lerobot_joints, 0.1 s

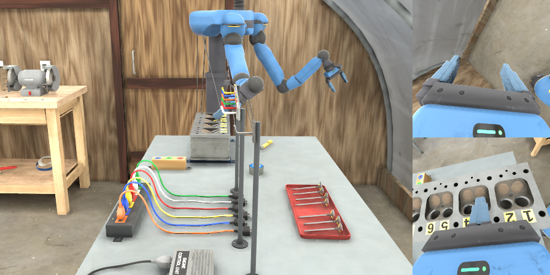R joints 58 54 49 -52 -104 -95, 259 -823 143, -70 -32 -64, -41 91 -1, 0. L joints 2 26 111 -16 -107 124, 618 289 143, 47 27 -84, -58 -63 -52, 94. Torso joints 629. Base. Camera 1025 -2489 580, -42 86 -28, 90 44 0
{"right_j1.pos": 58.0, "right_j2.pos": 54.0, "right_j3.pos": 49.1, "right_j4.pos": -51.8, "right_j5.pos": -104.2, "right_j6.pos": -95.1, "right_grip.pos": 0, "left_j1.pos": 1.6, "left_j2.pos": 25.9, "left_j3.pos": 111.3, "left_j4.pos": -15.8, "left_j5.pos": -107.1, "left_j6.pos": 124.3, "left_grip.pos": 100, "t1.pos": 629.2, "forward.pos": 0.0, "left.pos": 0.0, "turn_left.pos": 0.0}

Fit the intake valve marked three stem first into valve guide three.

{"right_j1.pos": 58.0, "right_j2.pos": 54.2, "right_j3.pos": 48.6, "right_j4.pos": -51.3, "right_j5.pos": -104.0, "right_j6.pos": -94.7, "right_grip.pos": 0, "left_j1.pos": 1.6, "left_j2.pos": 25.9, "left_j3.pos": 111.2, "left_j4.pos": -15.8, "left_j5.pos": -107.1, "left_j6.pos": 124.3, "left_grip.pos": 100, "t1.pos": 629.0, "forward.pos": 0.1, "left.pos": -0.1, "turn_left.pos": 0.0}
